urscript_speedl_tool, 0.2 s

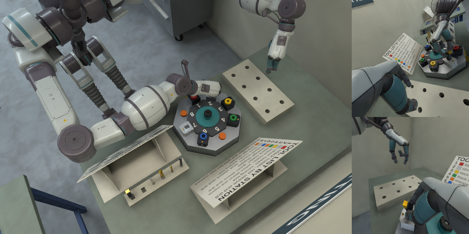R 106 1015 674, 17 87 46, 96 -4 -28, 1, tips 22 43 153, 24 74 154, 9 55 79. L 367 932 737, 0 100 -1, 25 1 97, 24, tips 22 -27 153, 22 -89 155, 8 -54 92. Base. Camera 1164, -6 89 46, 100 7 0

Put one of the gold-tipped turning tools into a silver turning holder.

speedl(in_tool([-0.012, 0.001, 0.021, 0.00, 0.00, 0.00]), a=5) # right
rq_move(255) # right
set_thumb([0.000, 0.000, 0.000]) # right
set_index([0.000, 0.000, 0.000]) # right
set_middle([0.000, 0.000, 0.000]) # right
speedl(in_tool([0.000, 0.000, 0.000, 0.00, 0.00, 0.00]), a=5) # left
rq_move(204) # left
set_thumb([0.000, 0.000, 0.000]) # left
set_index([0.000, 0.000, 0.000]) # left
set_middle([0.000, 0.000, 0.000]) # left
set_base([0.000, 0.000, 0.00])
